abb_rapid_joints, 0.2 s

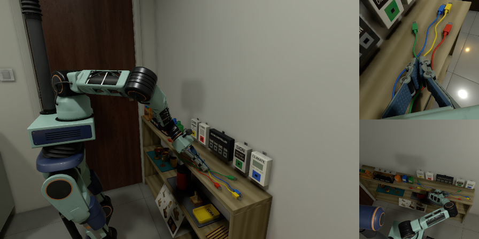R joints 54 85 52 113 34 -80 131, 557 -219 29, 47 -58 -66, -78 -63 1, 3. Torso joints 426. Base. Camera 113 -924 501, 39 88 -28, 91 -41 0
MoveAbsJ [54.4,84.8,51.5,112.8,33.6,-79.6,130.9], vmax, fine, tool0;
g_MoveTo 3.4;
Set_torso [425.7];
Set_base [0.0,0.0,0.0];

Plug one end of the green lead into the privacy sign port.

MoveAbsJ [54.6,84.7,51.3,113.1,33.2,-79.2,130.7], vmax, fine, tool0;
g_MoveTo 23.6;
Set_base [-0.1,0.0,0.0];
